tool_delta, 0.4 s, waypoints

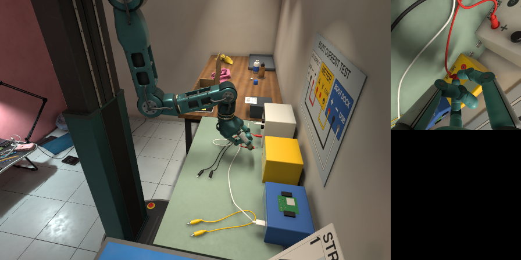R 197 556 747, 64 76 -9, 76 -65 -11, 19, tips 0 28 104, 10 6 148, -11 7 149. Base. Camera 629, -1 54 84, 100 2 0

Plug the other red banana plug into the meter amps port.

R508495534499498501485t500500500i486492491m515491490 B500500500
